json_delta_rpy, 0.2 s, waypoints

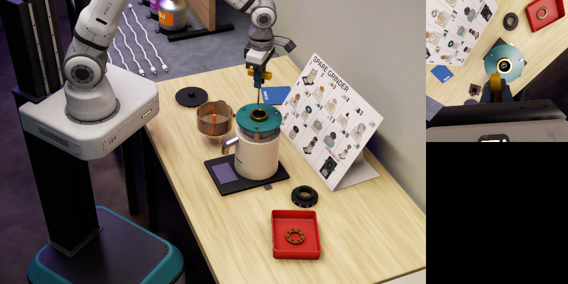R 467 285 317, 0 0 -100, 18 -98 0, 16. Base. Camera 1201 -1017 1343, -43 63 -64, 82 57 0

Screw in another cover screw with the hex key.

{"arm": {"position": {"x": 7.9, "y": 2.9, "z": -0.2}, "rotation": {"roll": 0.0, "pitch": 0.0, "yaw": 26.5}, "grip": 0.00}}
